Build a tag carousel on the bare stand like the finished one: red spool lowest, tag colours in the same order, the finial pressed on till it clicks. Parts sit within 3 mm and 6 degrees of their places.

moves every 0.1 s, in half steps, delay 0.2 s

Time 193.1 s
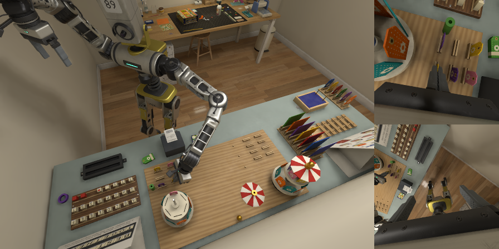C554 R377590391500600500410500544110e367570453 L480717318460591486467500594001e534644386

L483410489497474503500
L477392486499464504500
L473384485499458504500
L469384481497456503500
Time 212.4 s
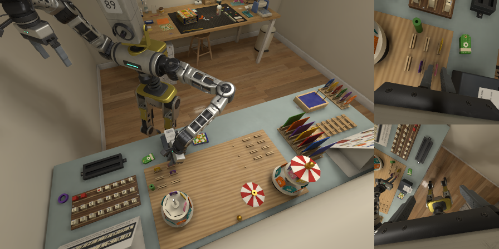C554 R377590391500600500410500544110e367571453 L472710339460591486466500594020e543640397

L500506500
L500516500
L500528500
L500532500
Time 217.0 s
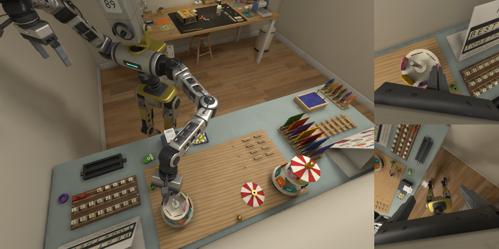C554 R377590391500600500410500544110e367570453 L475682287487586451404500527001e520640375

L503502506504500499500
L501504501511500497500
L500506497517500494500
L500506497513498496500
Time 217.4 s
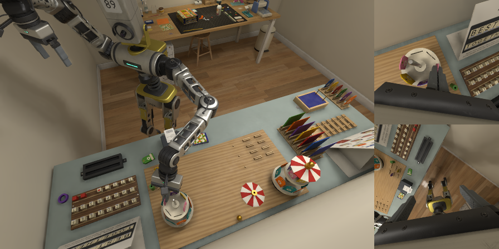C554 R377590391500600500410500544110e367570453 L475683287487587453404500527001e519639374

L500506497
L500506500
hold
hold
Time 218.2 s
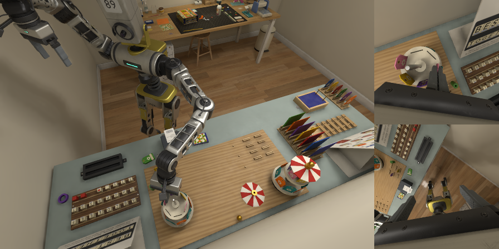C554 R377590391500600500410500544110e367570453 L475684287489591460403500526001e516639372

L499506501500510500500
L502502507500520500500
L504500513501534501500
L507500515501544501500
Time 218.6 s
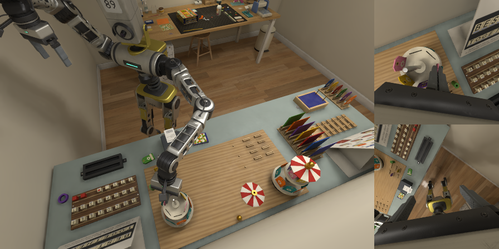C554 R377590391500600500410500544110e367570453 L475685287487591460405500531001e516640372

L512500517500556500500
L514500520500566500500
L519500518500570500500
L519500515500570500500
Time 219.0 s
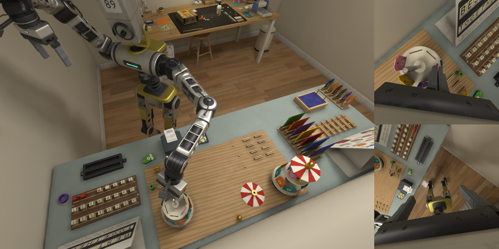C554 R377590391500600500410500544110e367570453 L477685291472591470427500568001e520641374

L516500513500562500500
L514500508500550500500
L511500505500538500500
L510500504500526500500
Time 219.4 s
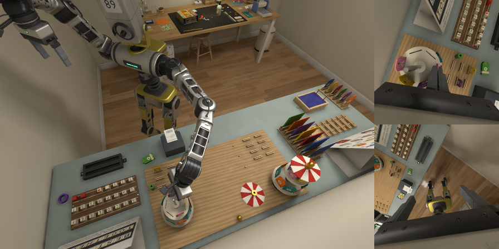C554 R377590391500600500410500544110e367570453 L480685293461591484461500592001e518641373

L504500501499514499500
hold
L500500500
hold
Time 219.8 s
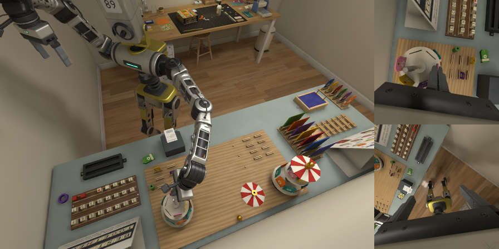C554 R377590391500600500410500544110e367570453 L482685294459591490477500597001e514641371

L500500500500500500519
L500500500
hold
hold
L500498500
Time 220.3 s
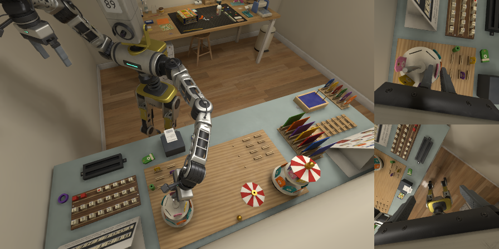C554 R377590391500600500410500544110e367570453 L482685294459591490477500597020e514641371

L500488500
L500472500
L499446501500498500500
L494428509
L478436531500496500500
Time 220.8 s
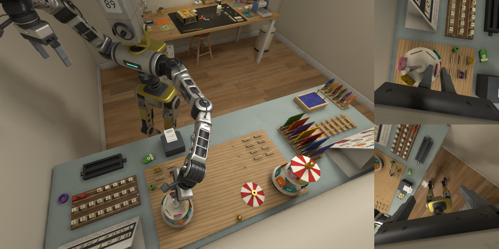C554 R377590391500600500410500544110e367570453 L482681294460591490477500597020e514638371

L461462554
L453506569500496500500e558506535
L450546574501494501500e557510539
L452578573e546520536
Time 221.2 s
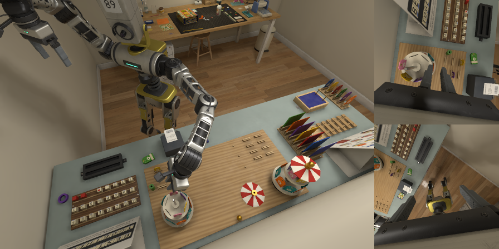C554 R377590391500600500410500544110e367570453 L476669302460591489475501597020e523636376

L454592567501496501500
L457598564501494501500
L458596563
L458594563501496501500
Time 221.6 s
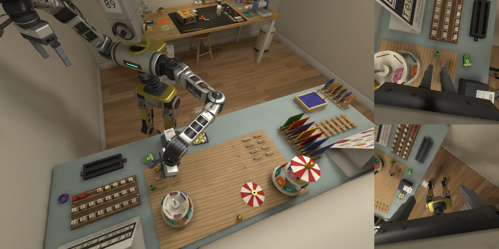C554 R377590391500600500410500544110e367570453 L467684316460591488471500596020e530640381

L460590559501496501500
L470570546500496500500
L481544529
L492520514
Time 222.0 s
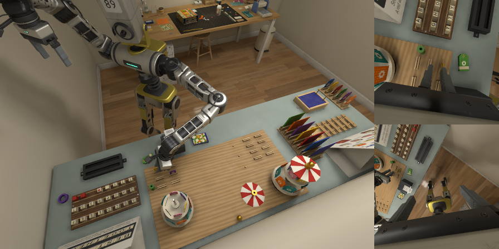C554 R377590391500600500410500544110e367570453 L457706330461591487468500595020e532645384

hold
hold
L500500500
L500502500
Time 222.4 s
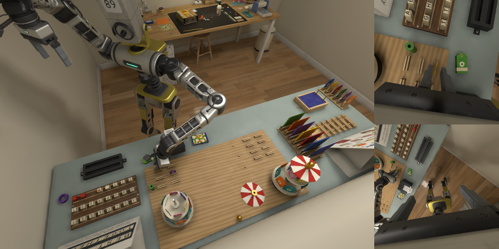C554 R377590391500600500410500544110e367570453 L455710333461591486467500594020e532646384

L500508500
L501516499
L500526497
L499532499499500501500
L500528500
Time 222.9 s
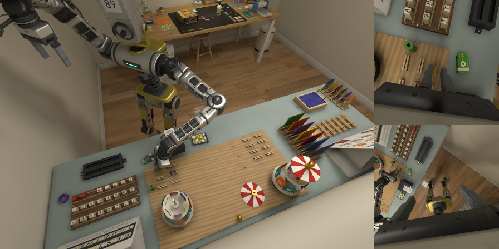C554 R377590391500600500410500544110e367570453 L455714333461591486467500594020e531647384

L503516500
L500506500
L500502500
hold
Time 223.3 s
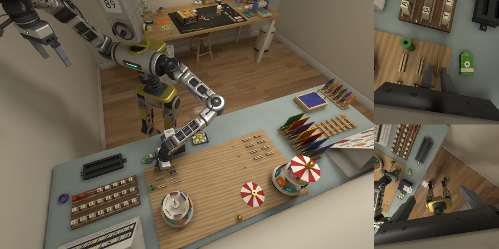C554 R377590391500600500410500544110e367570453 L455718333460591486467500594020e531648384

L500500500500500500480
hold
hold
hold
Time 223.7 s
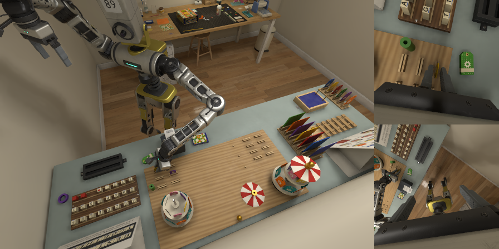C554 R377590391500600500410500544110e367570453 L455718333460591486467500594004e531648384

hold
hold
L501488499500498500500
L500472494501496501500
L500444477500486503500
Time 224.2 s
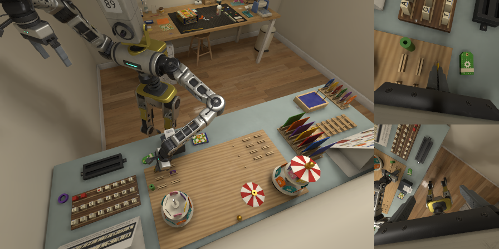C554 R377590391500600500410500544110e367570453 L455717333460591486466500594001e531648384

L502416458499474501500
L505402443497464503500
L505398435497456503500e490476487
L505396432497454503500e484472482
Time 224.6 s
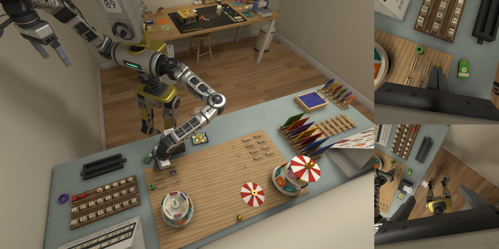C554 R377590391500600500410500544110e367570453 L456701325462590478450500587001e531644383

L506398431496454504500
L514418422496456504500
L526442411497456503500
L547470406496454501500
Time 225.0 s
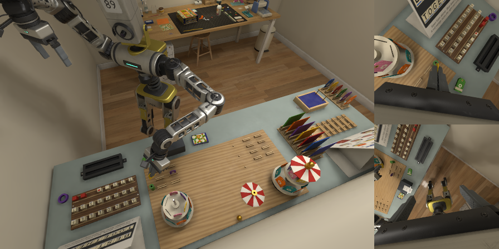C554 R377590391500600500410500544110e367570453 L457681311468588465426500568001e528640380

L565492407494456503500
L568512424496460501500
L559526448494466500500
L534528474496480499500
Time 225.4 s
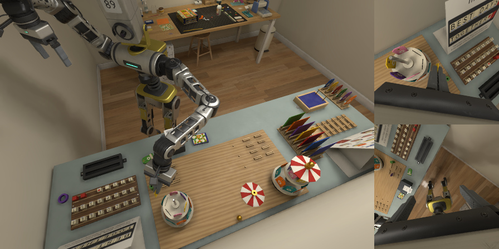C554 R377590391500600500410500544110e367570453 L468676292479587454408499540001e522638375

L514522491499492499500
L503512497
hold
hold
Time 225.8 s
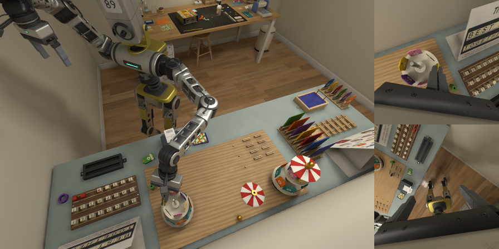C554 R377590391500600500410500544110e367570453 L474681286486586451404500527001e520640374

hold
L501504501
L503506503
hold
L499502501
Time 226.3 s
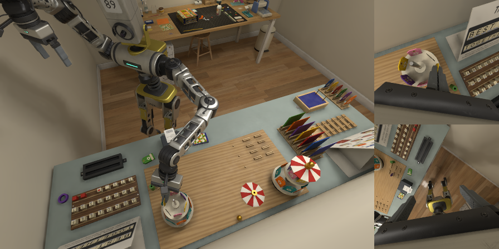C554 R377590391500600500410500544110e367570453 L475681287486586451404500528001e521640375

hold
L497502500
L500502503
L503504506504500499500
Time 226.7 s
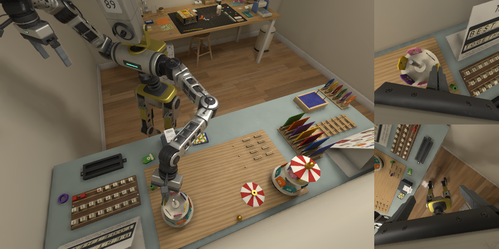C554 R377590391500600500410500544110e367570453 L474682287486586451404500528001e521640375

L503506503511500497500
L499504496518500496500
L497506497
L499506499504500499500
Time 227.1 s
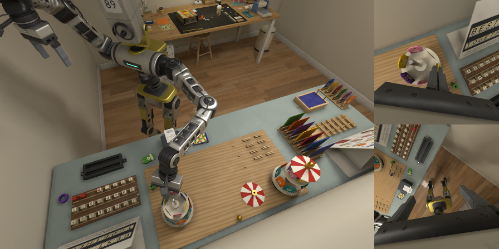C554 R378590391500600500410500544110e367570453 L475683287487589455404500528001e520640374

hold
hold
hold
L499506499
L500510497500502500500
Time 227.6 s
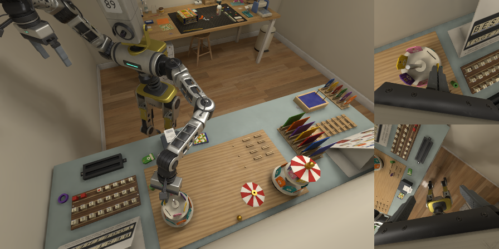C554 R377590391500600500410500544110e367570453 L475684287488591459404500528001e516640372

L501508501500512500500
L503502508500526500500
L507498515500544500500
L510498518500560500500
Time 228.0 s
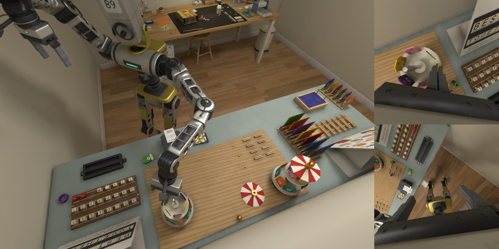C554 R377590391500600500410500544110e367570453 L475685287484591461407500537001e517641373

L516500521500574500500
L520500522500582500500
L521500518500578500500
L519502512500568500500
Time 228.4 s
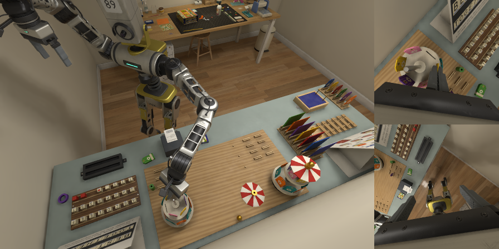C554 R377590391500600500410500544110e367570453 L478685292467591474438500579001e520641374

L514500508500552500500
L511500505500536500500
L506498503500520500500
hold
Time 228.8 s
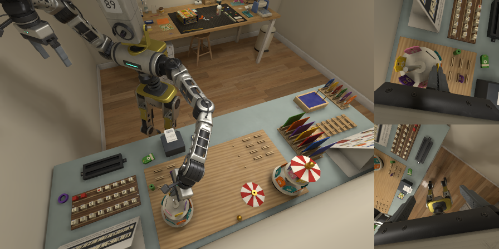C554 R377590391500600500410500544110e367570453 L481685294459590488472500596001e516641372

L500500500499500499500
hold
hold
L500502500500500500519
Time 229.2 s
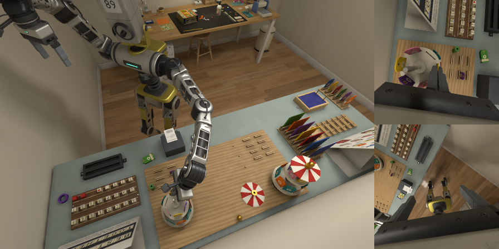C554 R377590391500600500410500544110e367570453 L482685294459590490477500597001e514641371

hold
hold
hold
L500498500
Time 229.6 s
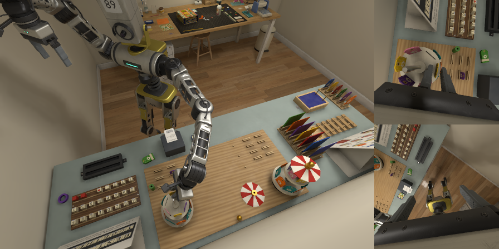C554 R377590391500600500410500544110e367570453 L482685294459590490477500597020e514641371

L500486500
L500468500
L499442504500498500500
L497424514
L495444540500496500500
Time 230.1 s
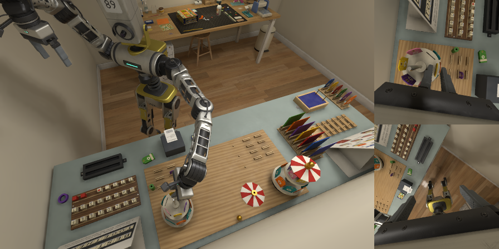C554 R377590391500600500410500544110e367570453 L482678295459590490477500597020e514639371

L491482564500494500500
L488536575501494501500
L487578574501494501500
L488604569503494500500
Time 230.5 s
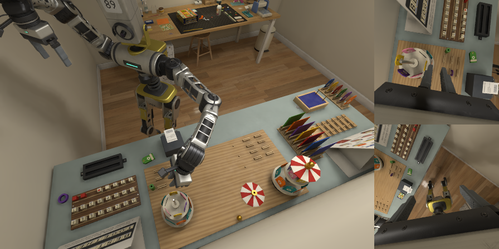C554 R377590391500600500410500544110e367570453 L480672304459590488473501596020e523637376

L488612567501496501500
L490612565501496501500
L492606562500494500500
L492582548
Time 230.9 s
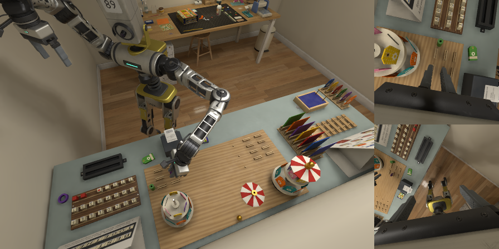C554 R377590391500600500410500544110e367570453 L477694319460591487470500595020e536642387

L495556534501498501500
L497528517
L500510506
hold
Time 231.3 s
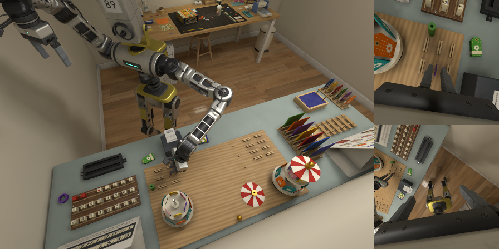C554 R377590391500600500410500544110e367570453 L476710329460590486467500594020e540643393

hold
L500508497
L500516497499498499500
L501526499
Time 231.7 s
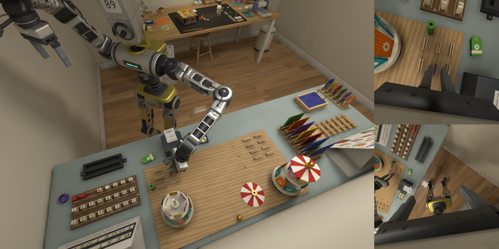C554 R377590391500600500410500544110e367570453 L476711329460590486467500594020e540643393

L501532499e494502492
L501526499
L500514497500500500500
hold
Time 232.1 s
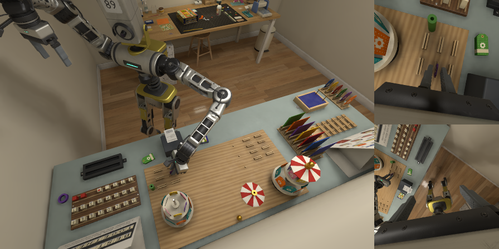C554 R377590391500600500410500544110e367571453 L476717328460591485466501594020e539644391

hold
L500500500500500500480
hold
hold
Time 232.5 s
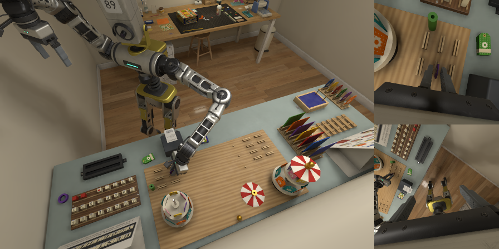C554 R377590391500600500410500544110e367571453 L476718328460591486466500594020e538644391

L500500500
hold
hold
L500488500
L499474496500496500500
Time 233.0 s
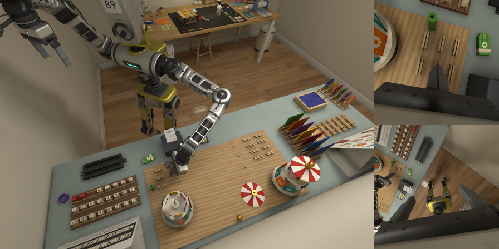C554 R377590391500600500410500544110e367571453 L476718328460591486466500594001e538644391

L493448485499486501500
L487422470497476503500
L482406458497464503500
L477398452497456503500
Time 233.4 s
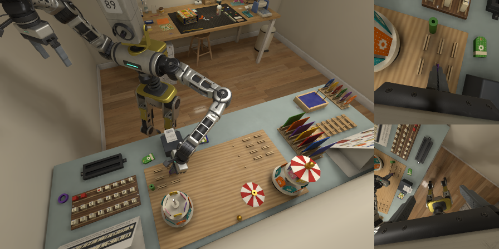C554 R377590391500600500410500544110e367571453 L475712327461591484462500593001e539643391

L475396448496454504500
L477398447496454504500
L479414435497454503500
L486436422497454503500
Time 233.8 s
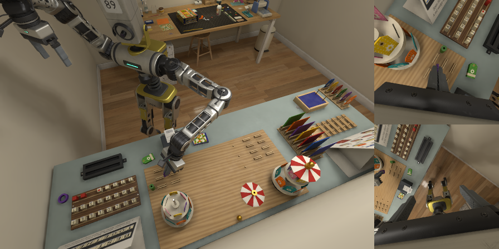C554 R377590391500600500410500544110e367571453 L470687316466589469433500574001e535640387

L502466407496454504500
L520490399494454503500e449492458
L529512416494460500500e461498474
L530522440494468500500
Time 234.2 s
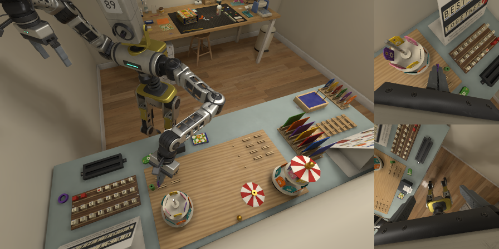C554 R377590391500600500410500544110e367571453 L469676300475587458414500550001e527640379

L519526469497480500500
L507520490
L501512499
hold
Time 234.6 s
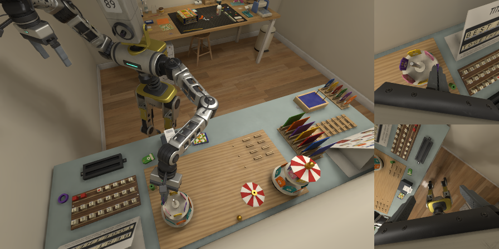C554 R377590391500600500410500544110e367570453 L474679287486586451404500528001e520640374

L500502500
hold
L500500500500498500500
hold
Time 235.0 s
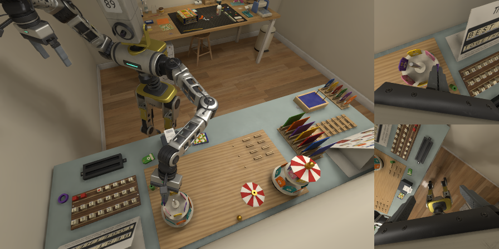C554 R377590391500600500410500544110e367570453 L474680286486586451404500528001e520641374

L501500501
L504500501
L504502501
L503506500
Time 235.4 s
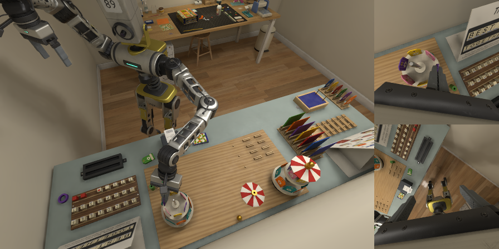C554 R377590391500600500410500544110e367570453 L474680286487586451404500527001e520641374

L500508500
L500506500
L499502501
L496502501
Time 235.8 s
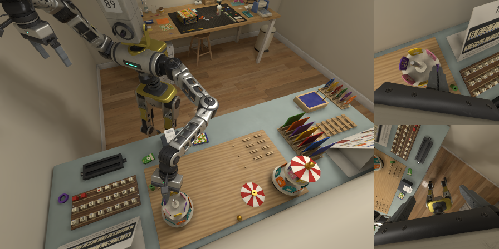C554 R377590391500600500410500544110e367570453 L475682287487586451404500527001e520641375

L499502501
L501504504503500500500
L504504504508500500500
L501504499515500496500
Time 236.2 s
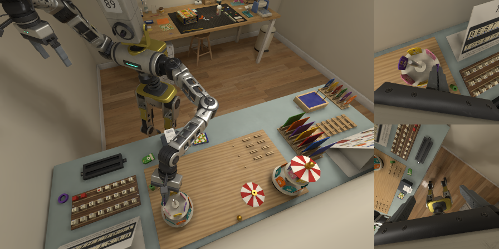C554 R377590391500600500410500544110e367570453 L474682287487586451404500527001e520641375

L499506496515500496500
L499508499508500497500
L500506500
hold
